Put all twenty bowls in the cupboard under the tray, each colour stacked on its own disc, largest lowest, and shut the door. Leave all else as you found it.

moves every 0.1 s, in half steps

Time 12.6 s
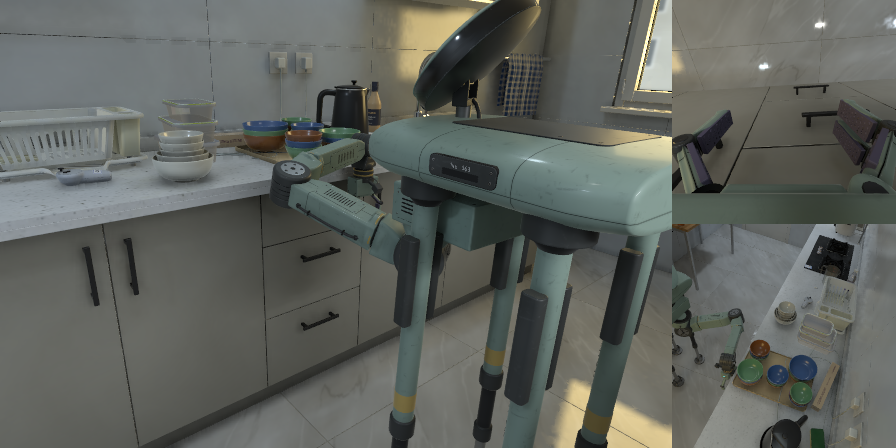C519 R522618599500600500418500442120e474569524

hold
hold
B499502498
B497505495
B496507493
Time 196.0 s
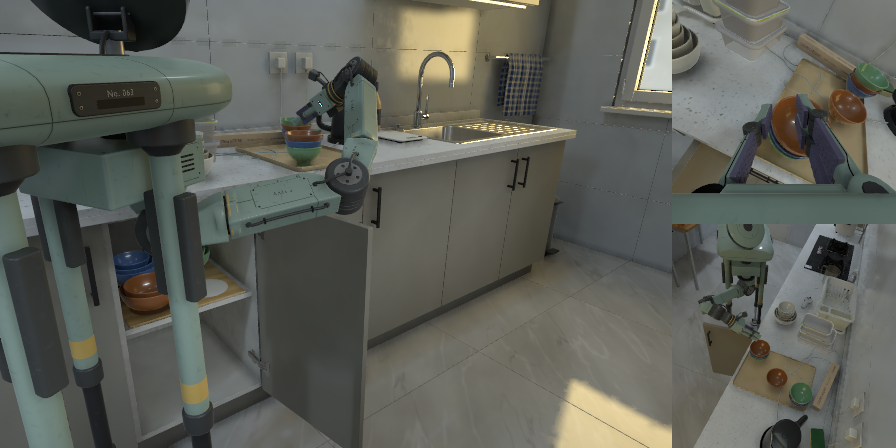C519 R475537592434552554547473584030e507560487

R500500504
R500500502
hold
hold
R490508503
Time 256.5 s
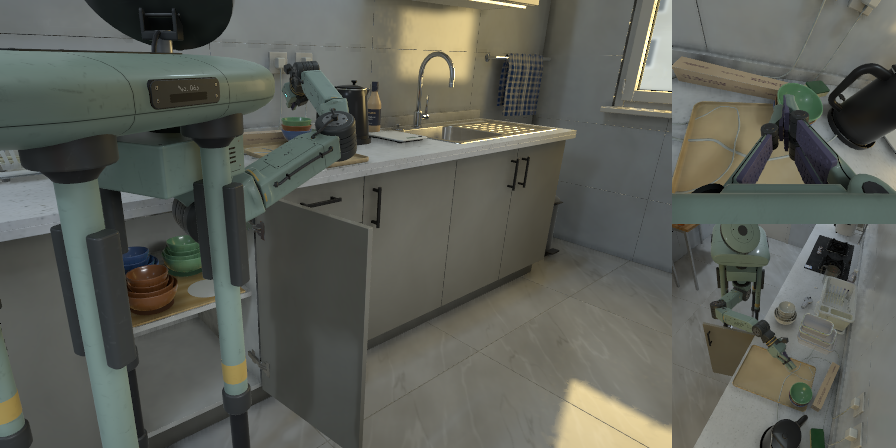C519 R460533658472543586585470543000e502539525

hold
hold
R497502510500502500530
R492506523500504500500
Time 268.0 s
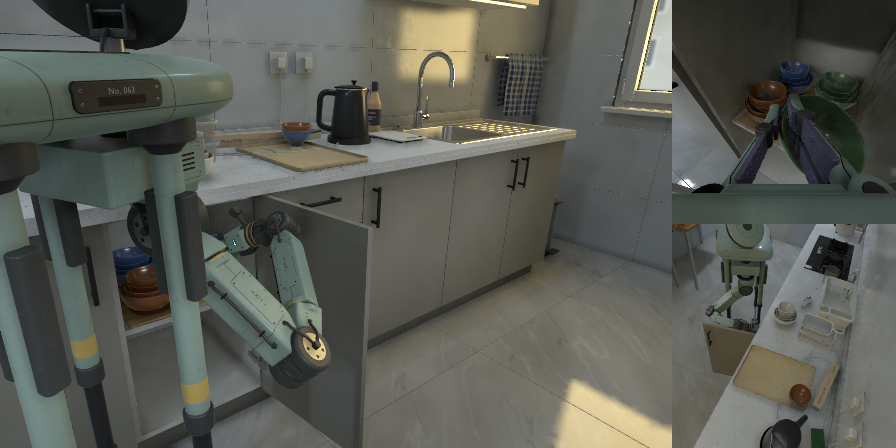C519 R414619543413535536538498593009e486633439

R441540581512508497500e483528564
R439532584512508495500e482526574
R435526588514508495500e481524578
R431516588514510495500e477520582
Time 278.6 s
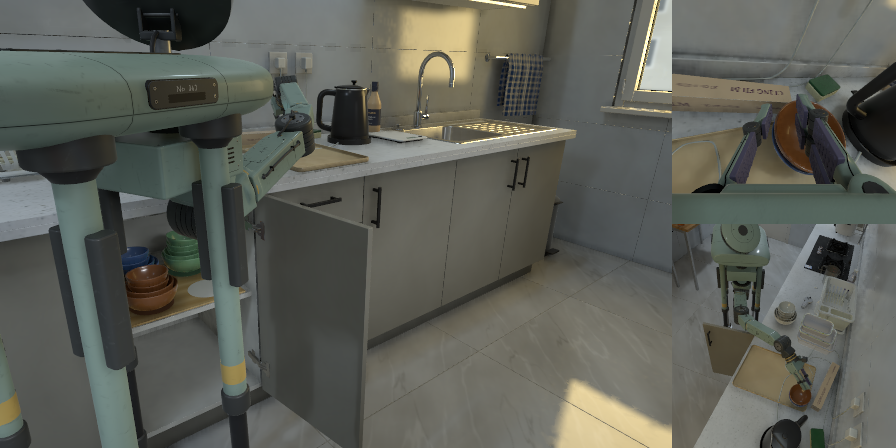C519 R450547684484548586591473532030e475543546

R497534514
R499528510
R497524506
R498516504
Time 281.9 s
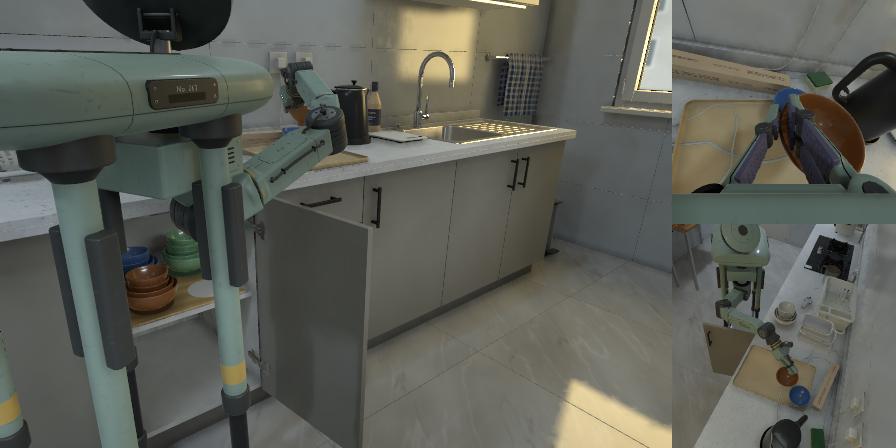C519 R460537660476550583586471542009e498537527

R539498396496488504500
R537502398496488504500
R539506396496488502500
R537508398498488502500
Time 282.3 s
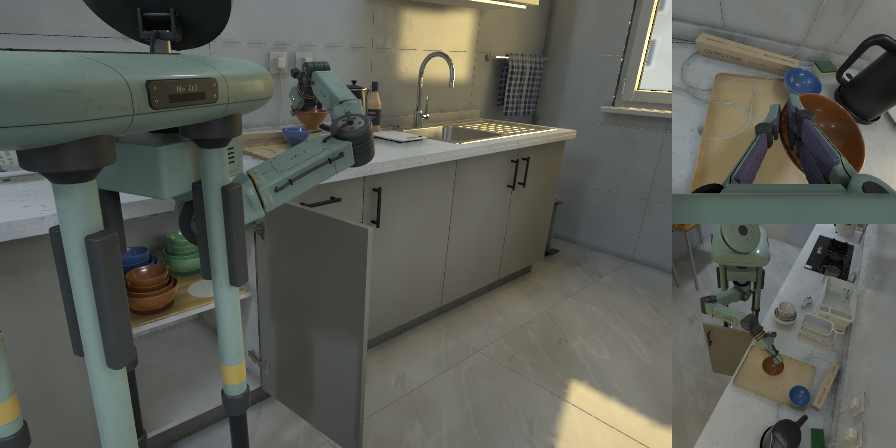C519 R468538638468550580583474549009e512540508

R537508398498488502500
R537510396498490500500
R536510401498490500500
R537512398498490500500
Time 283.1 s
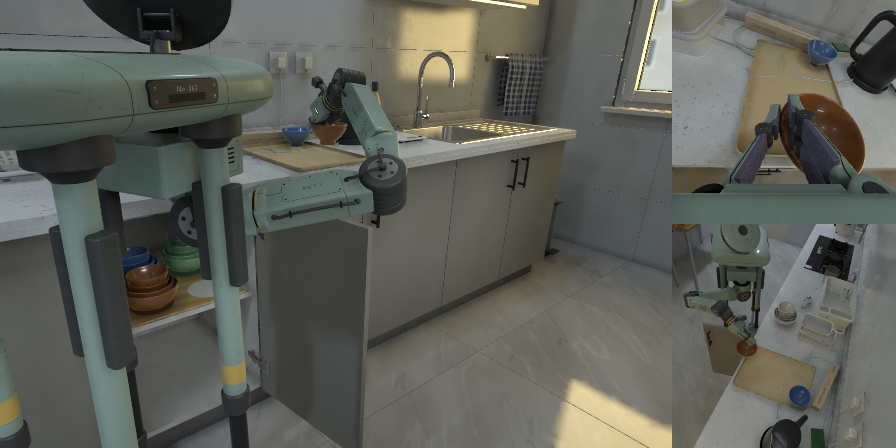C519 R484542594458551575576475560009e526556471

R537514398500490500500
R537514396500490500500
R535514397500490502500
R534512405498492500500
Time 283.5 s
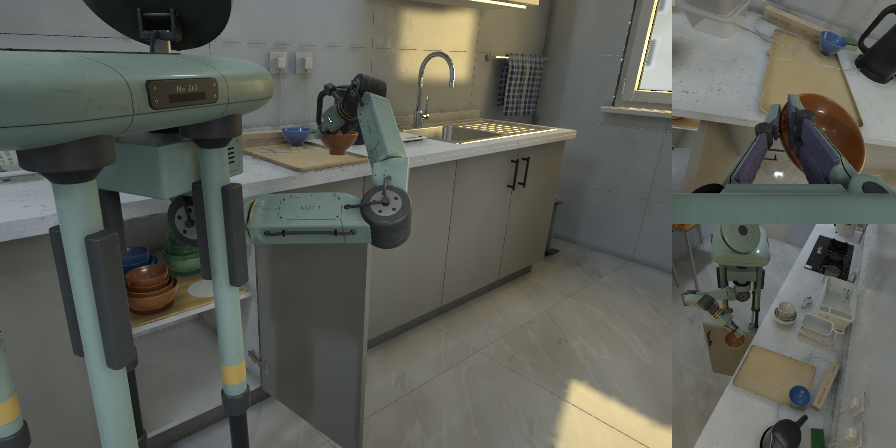C519 R492545571453551572572476565009e526567454

R531512415498492500500
R526510426500492500500
R521508438500494500500
R514506455
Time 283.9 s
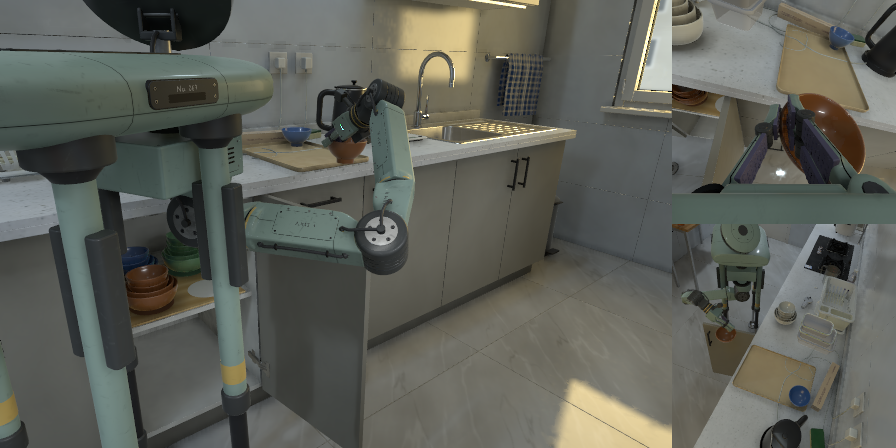C519 R497548555450551570569476568009e524575443

R511504469500498500500
R507502483500498500500
hold
hold
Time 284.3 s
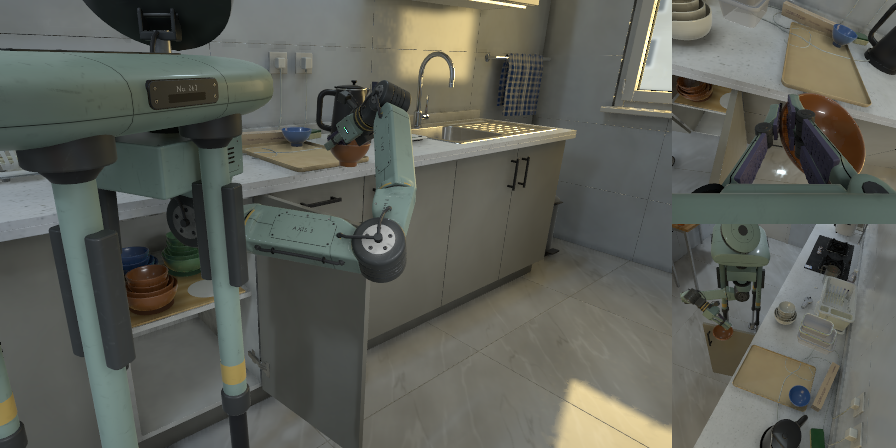C519 R499548551449551569569476569009e523577441

hold
B499501500
B491504500
B478511500
B465517500
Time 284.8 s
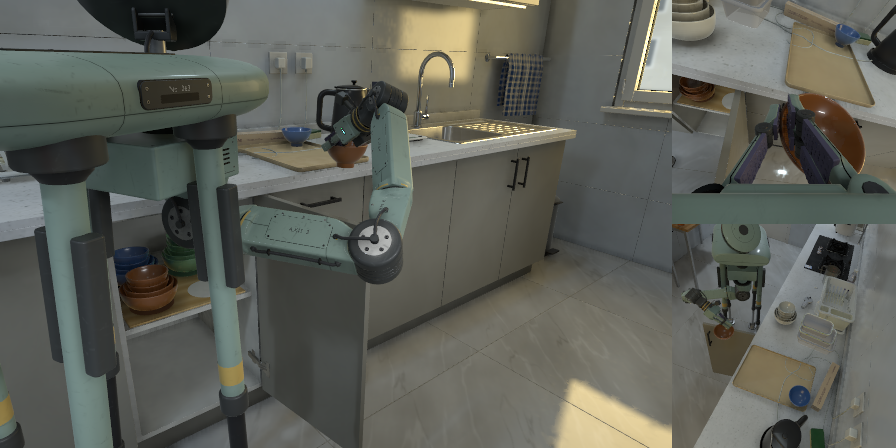C519 R496549548448551569569477569009e519577438

B461519499
B466517499
B480510500
hold
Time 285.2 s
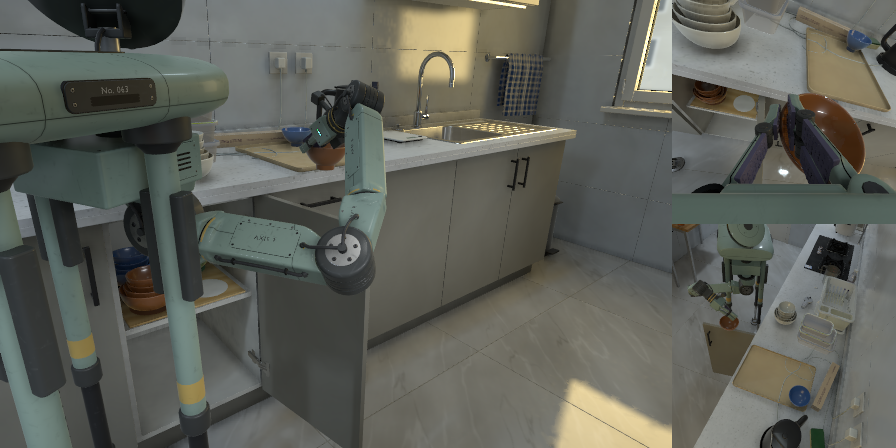C519 R483548538449551569569476568009e507577428

hold
hold
hold
hold
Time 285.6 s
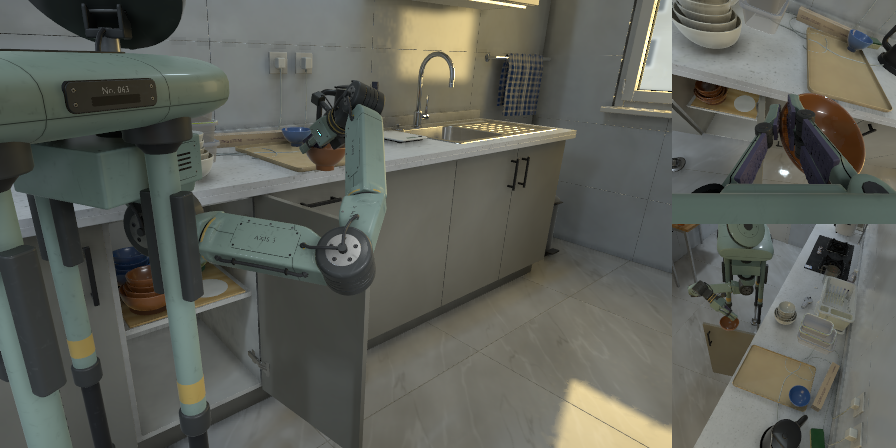C519 R484548538449551569569476569009e508577428

hold
R495512494500498500500
R491528487500494500500
R481534471500486500500
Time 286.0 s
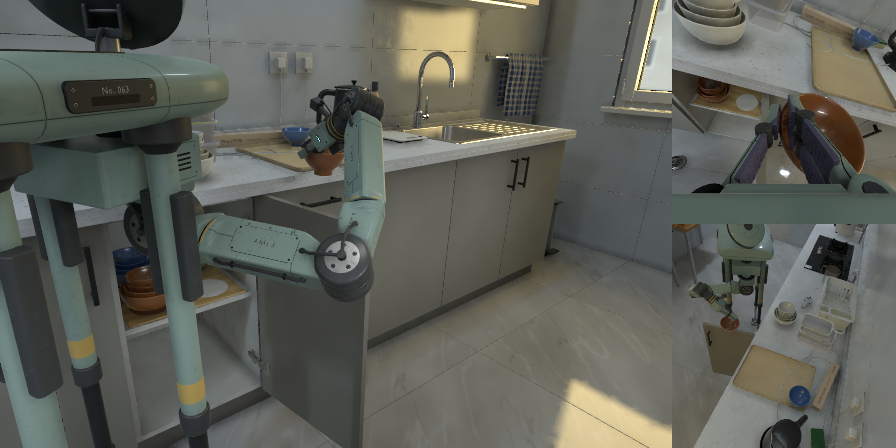C519 R482552536447551567567476571009e507579427

R468534455500478498500
R457538442500470498500
R452540434500464500500
R450542432500462502500
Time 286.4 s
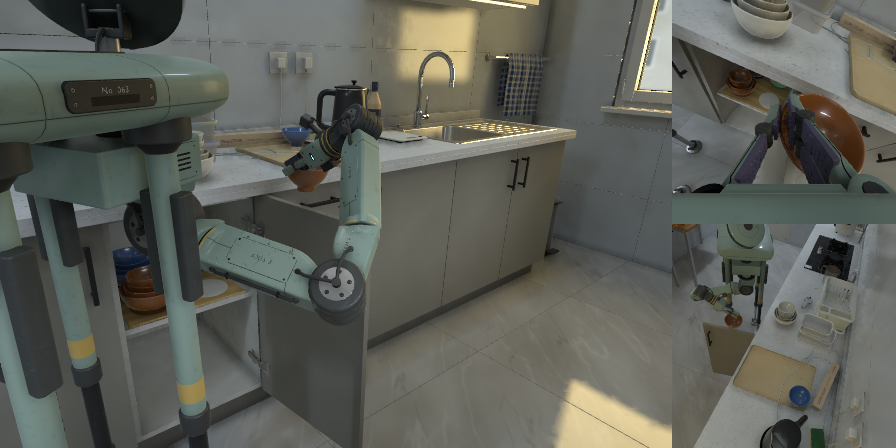C519 R473561523433551554549476584009e504590425

R448544430500462504500e481556490
R446546432502462504500e479554492
R446548436502462504500e478556498
R445554441501462506500e476560502
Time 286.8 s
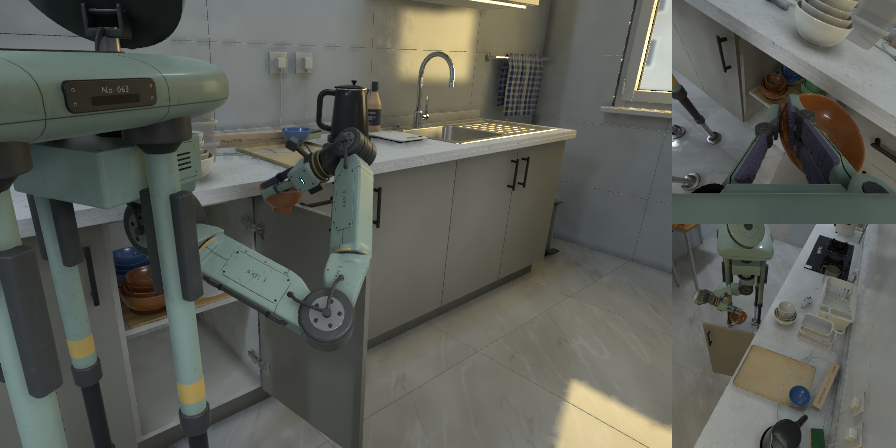C519 R461571509419548534526476594009e500602423

R443560441503462508500
R441566449503464512500
R438570457503468514500
R435578471504472518500e440580497
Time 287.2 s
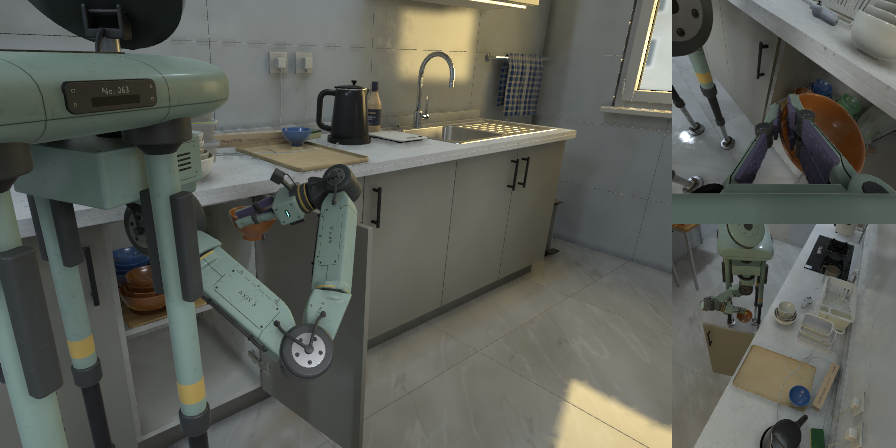C519 R450584500410540516506475597009e490621425

R437578487504476520500e446550475
R432578500504480520500e450540478
R427572512503484516500e450550500
R424562527501486512500e460552528
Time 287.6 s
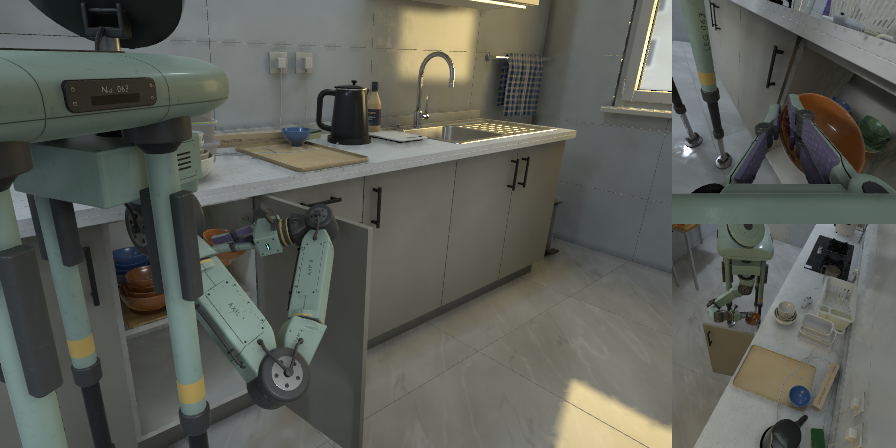C519 R433602500403524501494473596009e478632422

R419554535497486508500
R415544539496486504500
R412536546496486502500
R412532550498486498500
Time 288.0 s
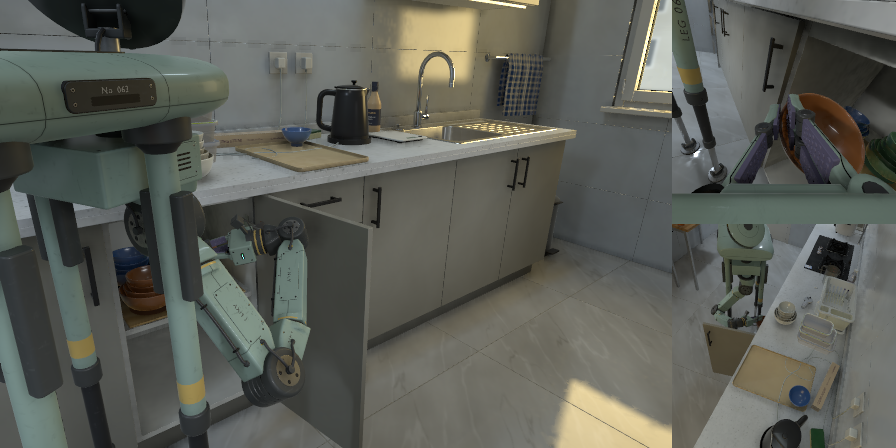C519 R414612509403521489484475596009e474640433

R412528552500488496500
R411526556500490496500
R413524558502492496500
R417524557505494494500e490512587
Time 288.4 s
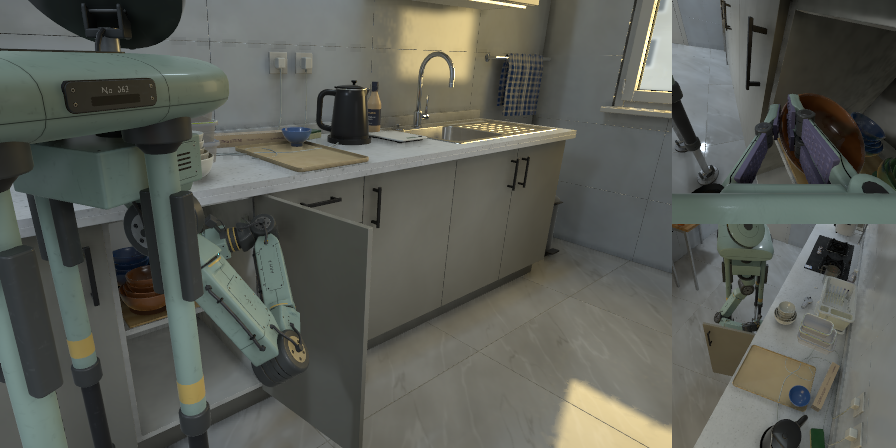C519 R395617520405524480474475593009e475643452

R415526558505496492500
R413530558507500491500
R418534553507504489500
R428542544507506487500
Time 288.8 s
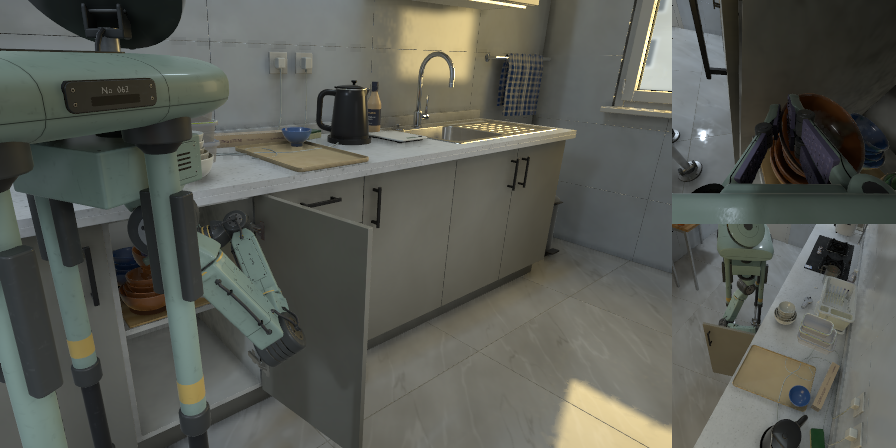C519 R377625532407532480471474592009e472644470

R441548533507508483500
R458546522504508476500e499492536
R471540515499506470500
R487532509498504478500
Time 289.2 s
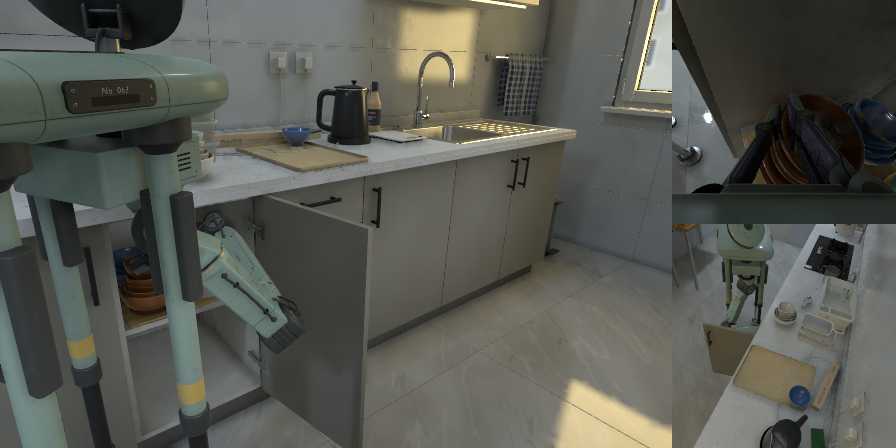C519 R368634535414548484470478593009e472642480

R497526506499502488500
R500514502501500494500
R500504502
hold
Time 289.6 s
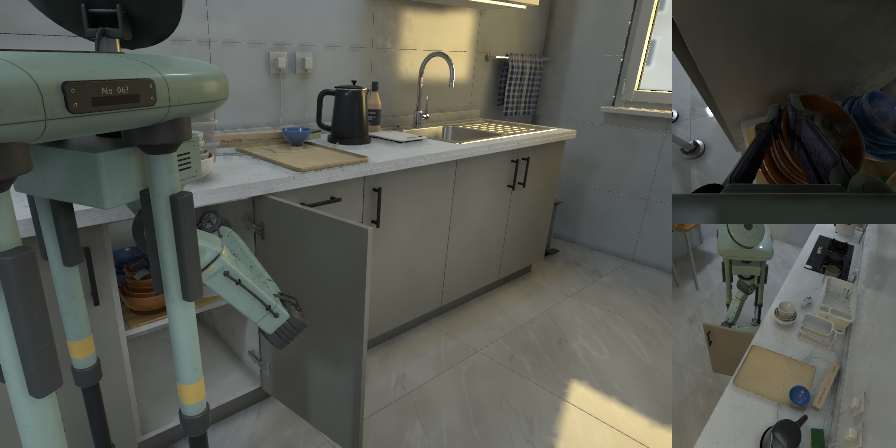C519 R368637536416552484469479593009e473640482

hold
R500500500500500500516
hold
hold
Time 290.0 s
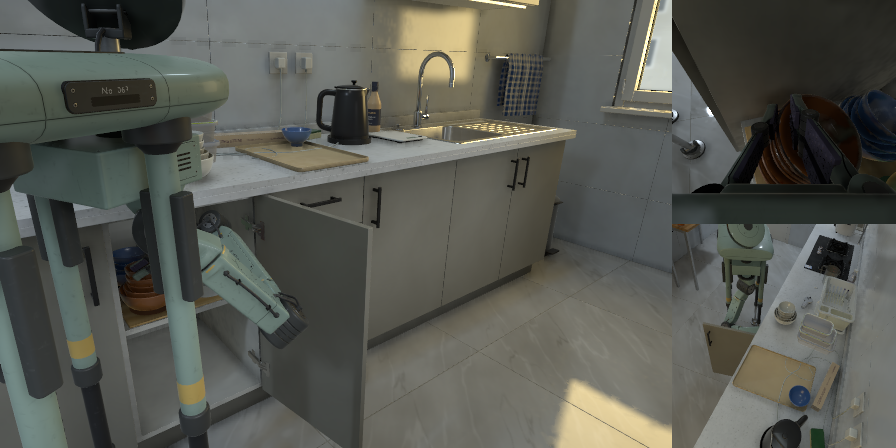C519 R368637536416552484469479593019e473640482

hold
hold
hold
R500496500498500502500
R500482500499500506500
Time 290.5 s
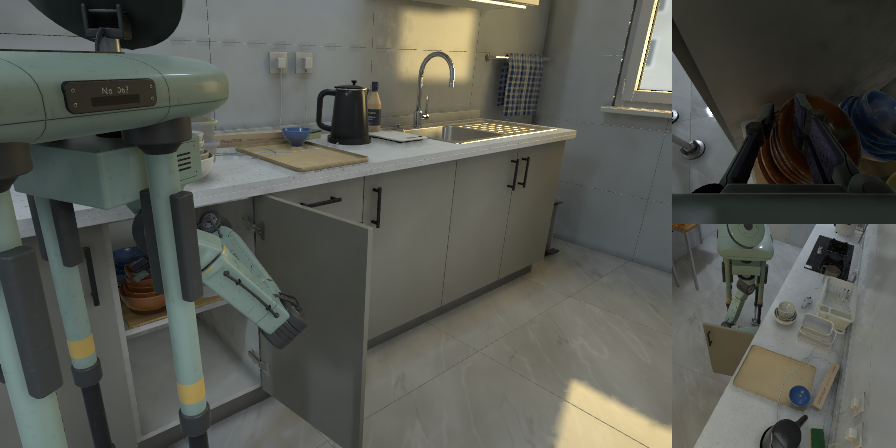C519 R368637536416551484469479593025e473640482

R502468498499500508500
R510460495497500512500
R521462490497500514500
R539468483497504516500
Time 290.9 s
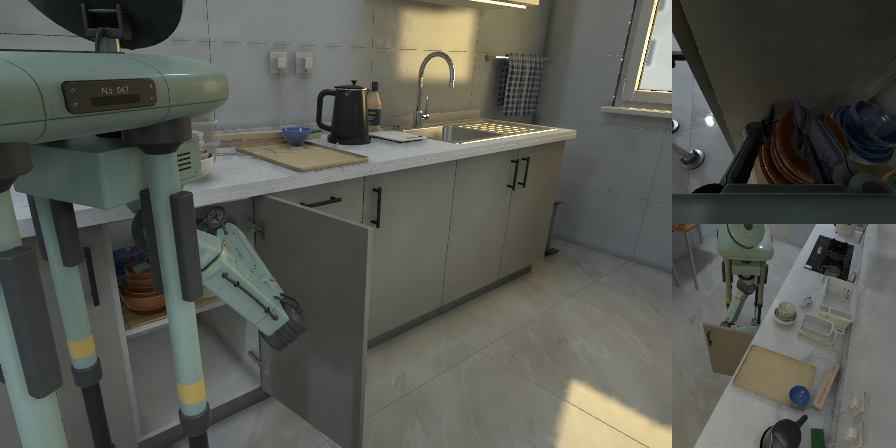C519 R370629535412544483471478593025e473641480

R556474477498506518500e495522424
R578474471498510518500e496520408
R592474468495512514500e504510405
R598472467495514514500e504502405
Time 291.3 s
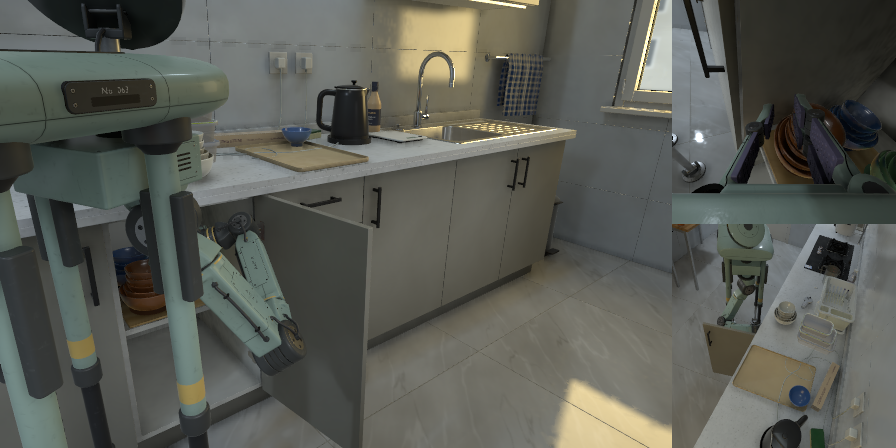C519 R386623529406532490482477596025e473645461

R600468467497516514500e498498406
R598462469497520516500e490496409
R596460472499520516500e487496415
R594456474501522514500e484494427
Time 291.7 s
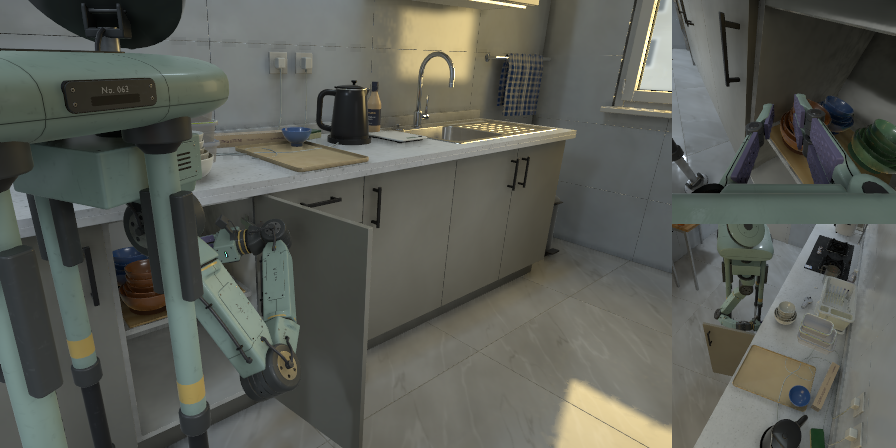C519 R407615523402520504500477597025e471644440

R594450476503524514500e485494437
R589442482505524512500
R583434489505524508500
R578426497504524502500
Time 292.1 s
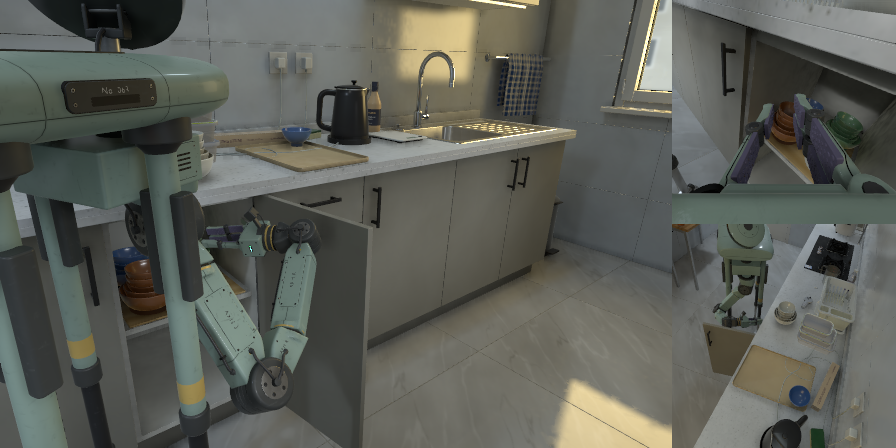C519 R427603519404512524520474595025e470642429

R573418508504526498500
R562414521501524494500
R551412532501524492500
R538414549501522490500
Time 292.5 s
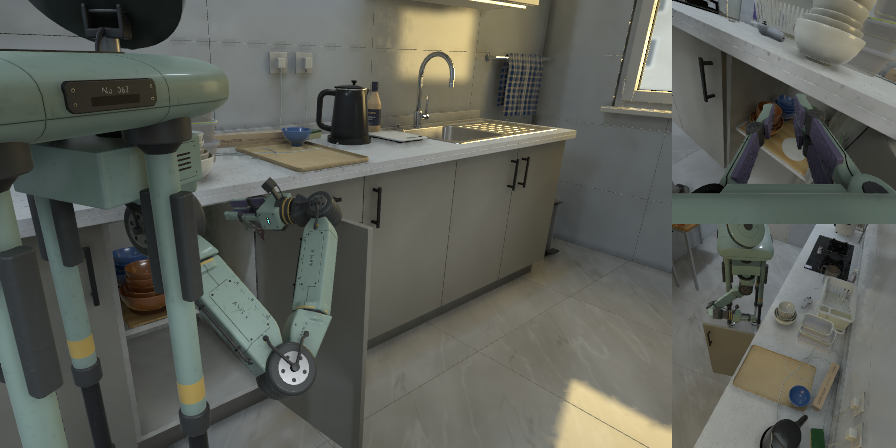C519 R440587522409516539534472590025e483631428

R527422562499522490505e578416523
R519430581499524490500e577408533
R510438593497524488500
R504450598497524490500
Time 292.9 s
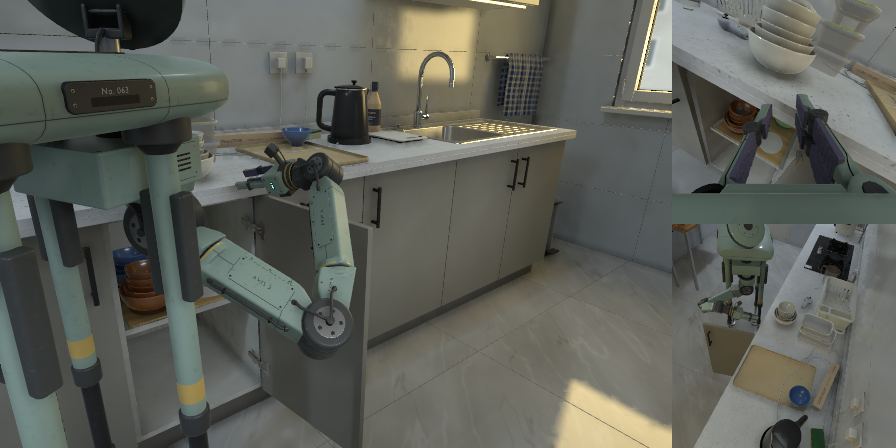C519 R445571536419524553545469584030e500611435

R501454604497526490500
R499460606495526490500
R497466605495524492500
R495468609497524492500
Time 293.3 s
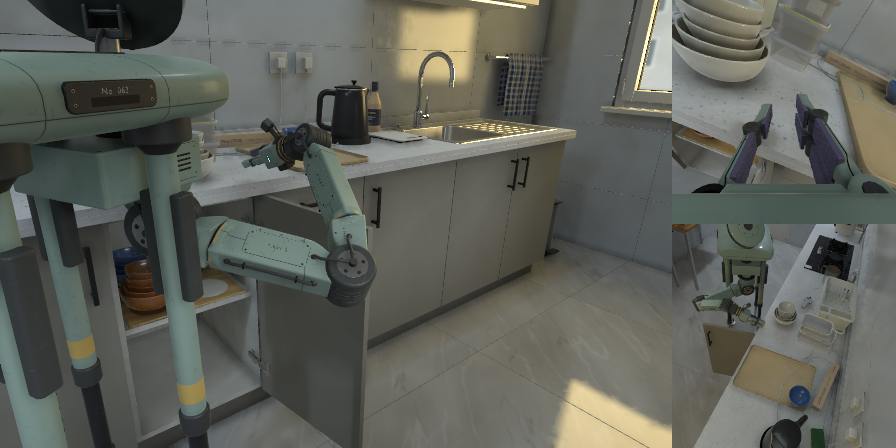C519 R445561561432534565558469576030e510590448

R494470611495524492500
R494472611495524492500
R494474611495524494500
R494476611495524494500
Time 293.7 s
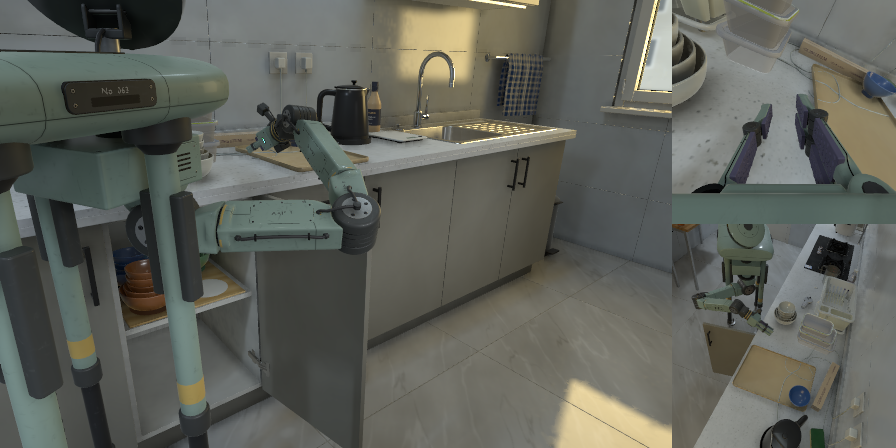C519 R444555584446540574567469567030e512569464

R492476611497522494500
R491480609498522496500
R492482611498522498500
R491484609498520498500
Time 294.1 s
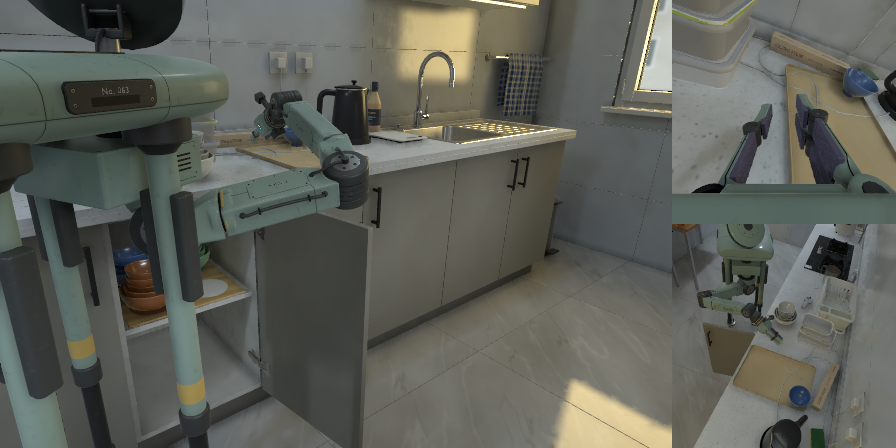C519 R442551608459544580576469557030e506553482

R491484609498520498500
R492486611500520500500
R489488609502518500500
R490490611502518502500
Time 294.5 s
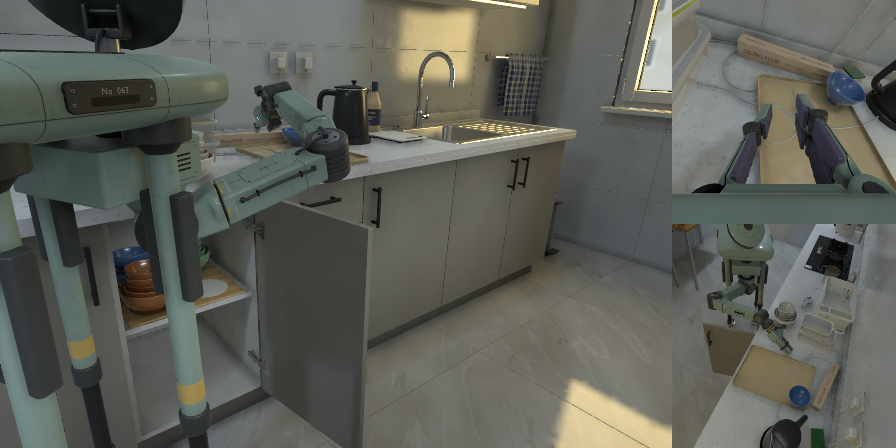C519 R441549628468546583582470548030e496545501

R490492611502518502500
R491494607502516502500
R491496605504514504500
R492498589504512504500
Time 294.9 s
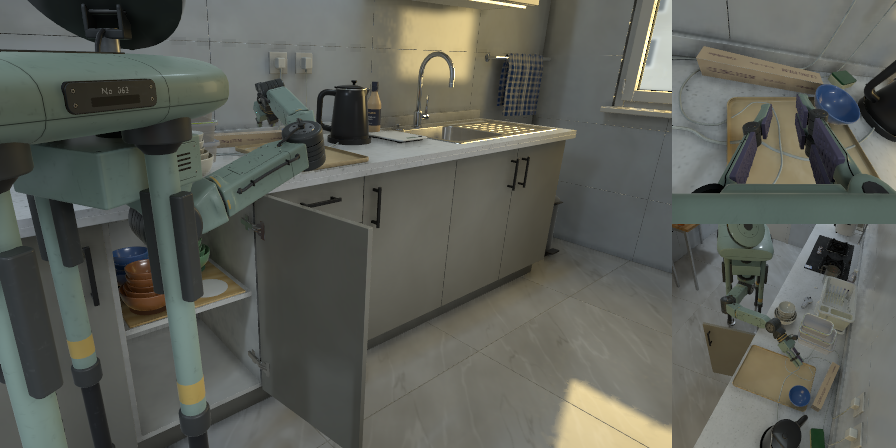C519 R439548654477545587588472538030e481544519

R492500573504510502500
R493498553506508501500
R495500533
R497498516
